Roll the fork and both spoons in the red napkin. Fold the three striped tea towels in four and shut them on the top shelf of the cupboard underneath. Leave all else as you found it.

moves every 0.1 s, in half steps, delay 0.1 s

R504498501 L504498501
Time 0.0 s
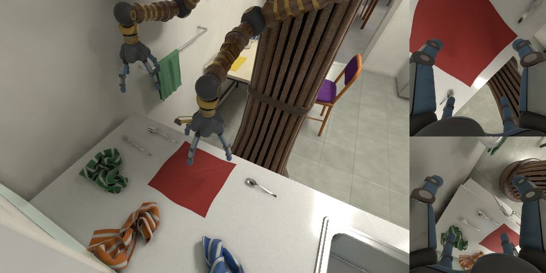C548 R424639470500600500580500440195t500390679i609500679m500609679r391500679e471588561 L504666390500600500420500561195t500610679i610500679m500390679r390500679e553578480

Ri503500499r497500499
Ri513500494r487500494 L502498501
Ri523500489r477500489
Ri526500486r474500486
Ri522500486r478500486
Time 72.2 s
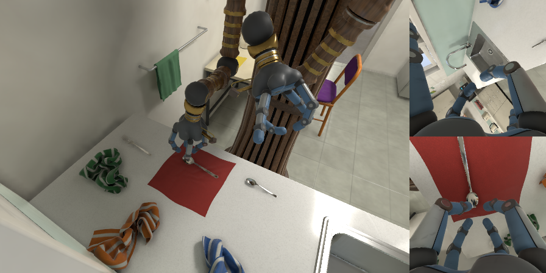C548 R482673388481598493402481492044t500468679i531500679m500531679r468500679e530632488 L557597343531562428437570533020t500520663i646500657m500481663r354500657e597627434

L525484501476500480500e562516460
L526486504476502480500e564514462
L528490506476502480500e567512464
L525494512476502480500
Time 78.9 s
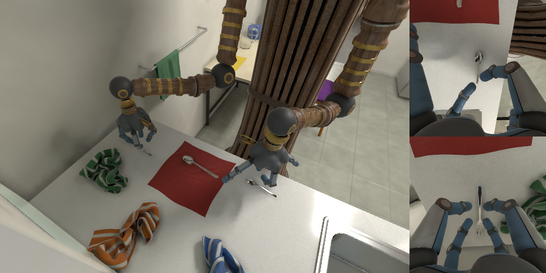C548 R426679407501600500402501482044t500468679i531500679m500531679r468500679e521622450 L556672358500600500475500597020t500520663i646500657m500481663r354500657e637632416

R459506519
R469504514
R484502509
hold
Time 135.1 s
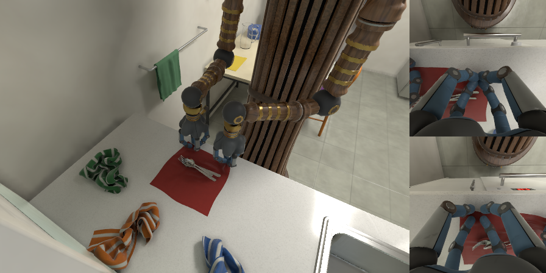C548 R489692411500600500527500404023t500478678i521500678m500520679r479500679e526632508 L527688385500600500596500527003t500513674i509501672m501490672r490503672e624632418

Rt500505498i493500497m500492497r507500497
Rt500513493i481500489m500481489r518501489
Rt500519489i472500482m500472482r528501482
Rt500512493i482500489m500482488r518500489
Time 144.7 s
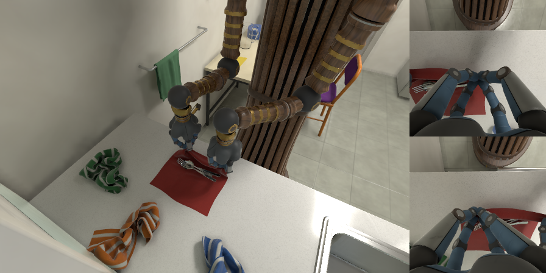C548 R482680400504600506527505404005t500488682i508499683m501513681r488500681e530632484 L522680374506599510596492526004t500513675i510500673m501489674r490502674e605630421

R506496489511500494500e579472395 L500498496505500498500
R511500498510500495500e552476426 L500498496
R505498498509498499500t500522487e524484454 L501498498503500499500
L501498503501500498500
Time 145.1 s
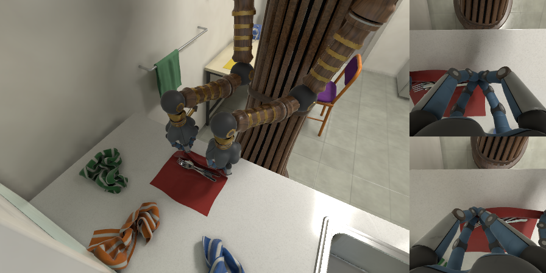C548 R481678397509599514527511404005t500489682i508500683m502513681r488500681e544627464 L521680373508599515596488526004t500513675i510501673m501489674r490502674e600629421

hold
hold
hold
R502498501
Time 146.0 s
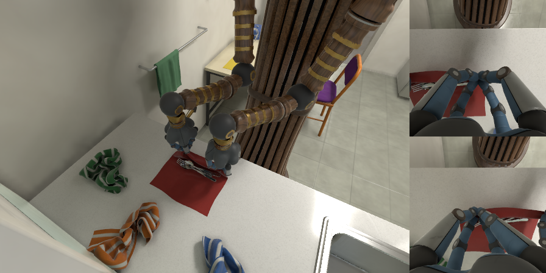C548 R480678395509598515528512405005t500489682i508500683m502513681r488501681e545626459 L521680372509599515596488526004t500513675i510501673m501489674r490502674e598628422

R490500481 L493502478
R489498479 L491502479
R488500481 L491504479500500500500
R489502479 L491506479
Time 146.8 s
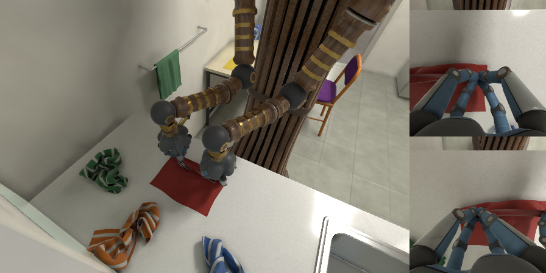C548 R474679386510598517528513405005t500489682i508500683m502513681r488501681e543621446 L516682362510598517596486526004t500513675i510501673m501489674r490502674e588624419

R496504488 L495504490
R497502492500500500500 L496502494500500500500
R499500497 L499502497
hold
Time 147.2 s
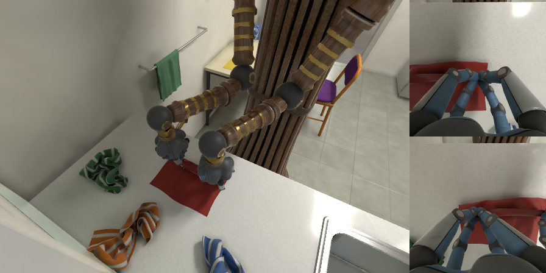C548 R473681383510598518528515405005t500489682i508500683m502513681r488501681e541619443 L515684359511598518596485525004t500513675i510501673m501489674r490502674e584623418

hold
R499500497 L501502498
R496504494 L500504496
R494506493 L499506491
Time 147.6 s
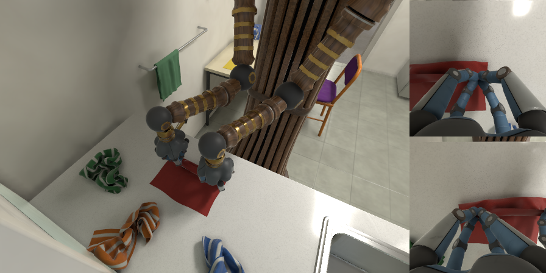C548 R472681383510598518528514405005t500489682i508500683m502513681r488501681e541619442 L514685359511598517596485526004t500513675i510501673m501489674r490502674e584623417

R494506493e495488479 L497508490
R497506492 L498510493
R497508492500500500500 L498510493
R497510497 L500508494
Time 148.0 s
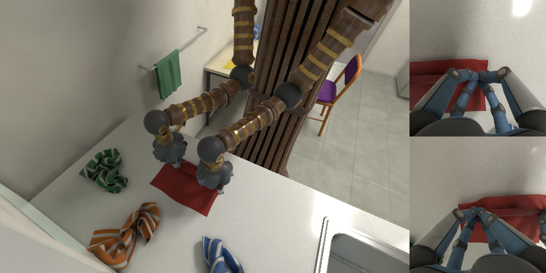C548 R471683381510598518528514405005t500489682i508500683m502513681r488501681e541617439 L514687357511598518595485526004t500513675i510501673m501489674r490502674e583622416

R497508497 L500508496
R498506499 L501508498
R500504500 L501506498
R500502500
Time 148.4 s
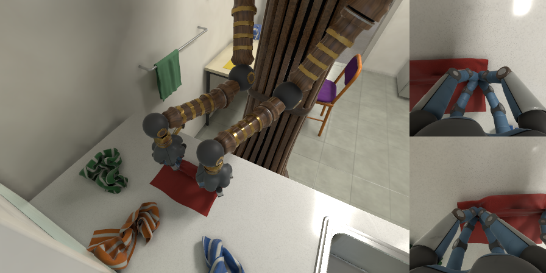C548 R470685380510598518528515405005t500489682i508500683m502513681r488501681e540616438 L513689356511598518596485526004t500513675i510501673m501489674r490502674e582622415

hold
hold
hold
hold
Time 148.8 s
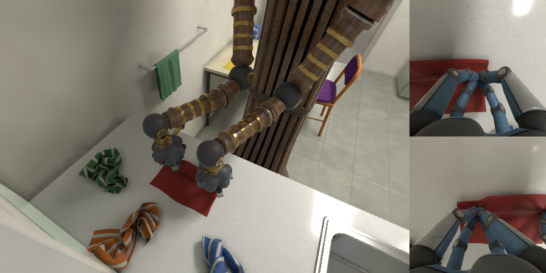C548 R470685380510598518528514405005t500489682i508500683m502513681r488501681e539616438 L513689355511598518596485526004t500513675i510501673m501489674r490502674e582622415

hold
R501500503
hold
hold
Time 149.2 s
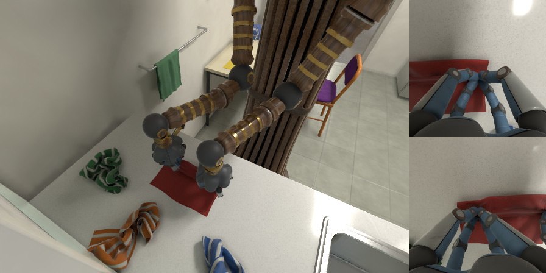C548 R470685380510598518528514405005t500489682i508500683m502513681r488501681e539616438 L513689355511598517596485526004t500513675i510501673m501489674r490502674e582622415

R501498503
hold
hold
Rt500518489i475500485m498477485r523499485 Lt500494497i492499495m499509495r509498495
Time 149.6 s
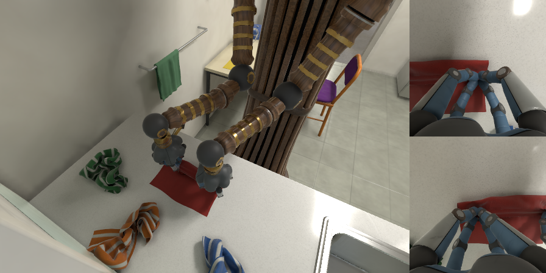C548 R470685380510598518528514405005t500489682i508500683m502513681r488501681e539616438 L513689355511598518596485526004t500513675i510501673m501489674r490502674e582622415

Rt500500496i498500496m498493492r506499492 Lt500504500i504499500m499498500r497498500
Rt500486497i516500496m498512497r487499497 Lt500515503i517500504m499484504r483498504
Rt500481498i523500497m498519499r481500499 Lt500518504i521500506m499480505r479498505
Rt500480499i526500498m499522501r478500501 Lt500514503i519500505m500481504r481499504
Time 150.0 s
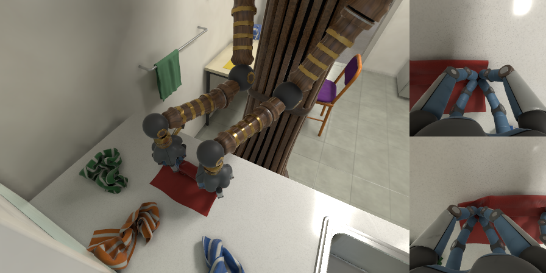C548 R470685380510598518528514405014t500482679i512500679m500516677r484500677e539616438 L513689355511598517596485526020t500522677i518500675m500482676r482501676e582622415

Rt500489500i516500500m500513502r487500502 Li510500502m500490502r490499502
Rt500497500i506500500m500504501r495500501
L501498503502500501500i501500500
Rr501500500
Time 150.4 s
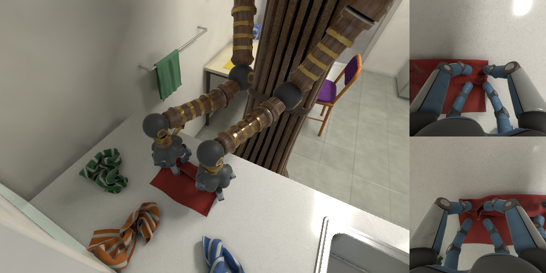C548 R470685380510598518528515405046t500467679i532500679m500533679r467500679e539616438 L513689355511598517596485526044t500532679i532500678m500468679r468500679e582622415

hold
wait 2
R498488499 L501486496
R493476497 L502472490
R487468495497500501500 L503464486497500501500
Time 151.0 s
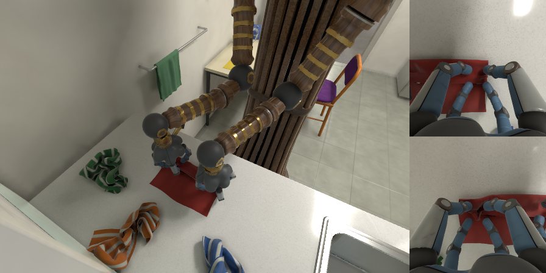C548 R469684380510598518528514405044t500468679i532500679m500532679r468500679e539616438 L513688355510598518596485525044t500532679i532500679m500468679r468500679e581621415

R482468495494500504500 L502460484492500503500
R478466496486500508500 L502458484486500508500
R478466496481500510500 L502458484483500511500e513508511
R479472498483500511500 L504462484483500511500
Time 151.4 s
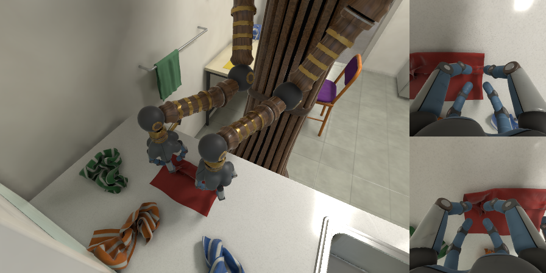C548 R465678378507599513528510405044t500468679i532500679m500532679r468500679e539616438 L513680351507599513596490526044t500532679i532500679m500468679r468500679e582622415

R481478499486500510500 L501466485484500509500
R484482498489500506500 L501476487488500504500
R487486499492502503500 L502482490492500503500
R494492500 L500488494
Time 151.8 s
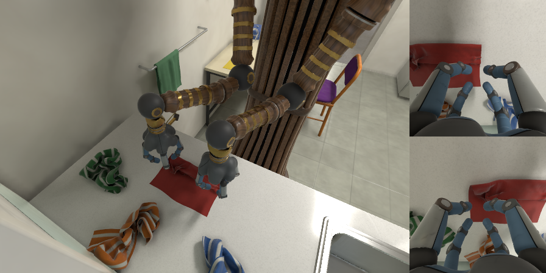C548 R460672377501600502528501404044t500468679i532500679m500532679r468500679e540618441 L513673347501600501596498527044t500532679i532500679m500468679r468500679e586624417

hold
R502498501
hold
R502500501t500497500i503500500m500503500r497500500 L502500501t500503500i503500500m500497500r497500500
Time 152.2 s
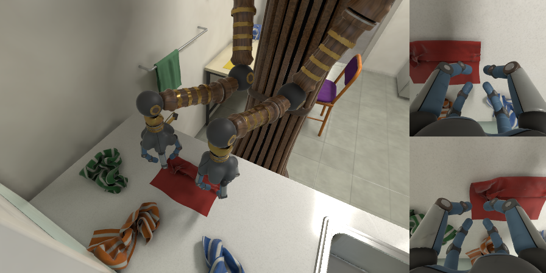C548 R459672376500600500527500404044t500468679i532500679m500532679r468500679e539618441 L513672346500600500596500527044t500532679i532500679m500468679r468500679e587624417

R496504494t500492500i509500500m500508500r492500500e498490482 L496504494t500509500i509500500m500491500r491500500
R490506486t500492500m500509500r491500500 L490506486
R487508478 L486510480
R484512475m500503500r497500500 L484512475
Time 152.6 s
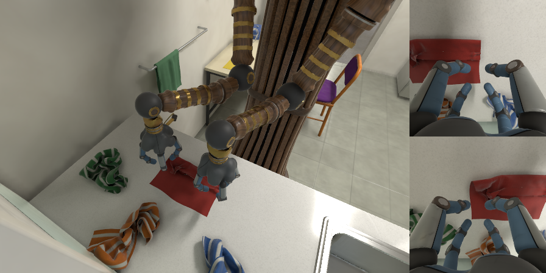C548 R459672375500600500527500404053t500463679i536500679m500536679r464500679e539617439 L512672345500600500596500527054t500537679i536500678m500464678r464500679e585623416

R482514474t500499500 L483512472
R483512472 L480512473
R481512471 L480514473
R482512469 L478512472
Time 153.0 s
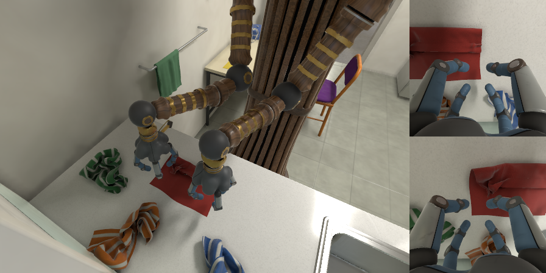C548 R454676369501600500527500404062t500459679i541500679m500541679r459500679e535613433 L508676338501600500596499527062t500541679i541500679m500459679r459500679e579620413

R481512471 L481512471
R481512471 L481514471
R483514472e477474470 L482516474
R485516473 L482516474
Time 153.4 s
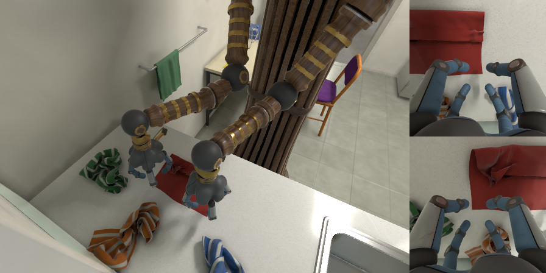C548 R450679363501600500527500404062t500459679i541500679m500541679r459500679e530609427 L503679333501600500596499527062t500541679i541500679m500459679r459500679e573616409

R486518475 L484518475
R485520477 L487520478
R489526483 L489524483
R494526487 L492526486
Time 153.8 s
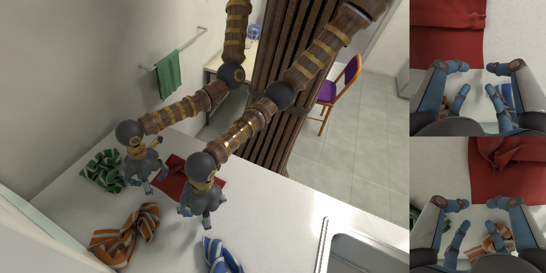C548 R446683356501600501527500404062t500459679i541500679m500541679r459500679e525605423 L499683327501600500596499527062t500541679i541500679m500459679r459500679e569613404

R497524492 L497526492
R500522496 L500522496e488490491
R502520501 L502520501
R501514503 L501514503
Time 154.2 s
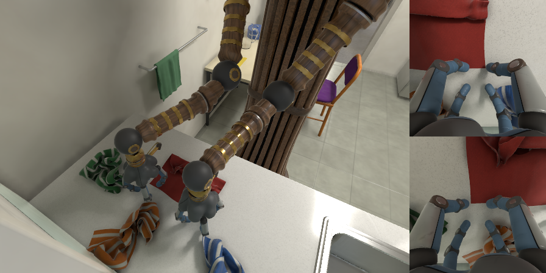C548 R444690353501600500527500404062t500459679i541500679m500541679r459500679e522603422 L497690323500600500596500527062t500541679i541500679m500459679r459500679e567611402

R501508503 L504508501
hold
hold
R506500502t500505500i495500500m500495500r505500500 L501502503t500496500i496500500m500504500r504500500
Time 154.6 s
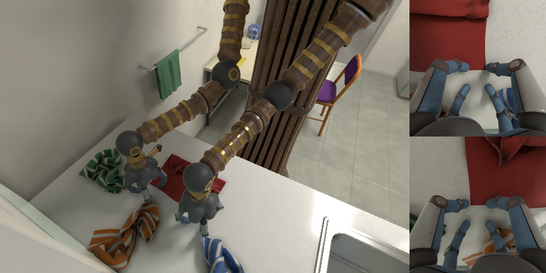C548 R444692353500600500527500404062t500459679i541500679m500540679r460500679e521604422 L497692324500600500596500527061t500540679i541500678m500459678r459500679e567611402

R507498503 L502502507
R509498504t500505500m500495500 L501502509t500496500r504500500
R507500503t500505500i495500500m500495500r505500500 L501502509t500496500i496500500m500504500r504500500
R507500503t500505500i496500500m500495500r505500500 L501500509t500496500i496500500m500504500r504500500
